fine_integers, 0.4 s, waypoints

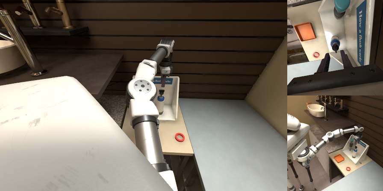R 721 473 1129, 1 1 -100, 65 76 1, 34. Base. Head 50 36. Camera 226 67 1494, 52 62 -59, 77 -64 0
72061,47307,112856,10809,29446,210,3446,0,0,0,8756,6323

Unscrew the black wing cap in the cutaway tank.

72132,47316,112408,10972,29385,174,3446,1,1,-1,8754,6323
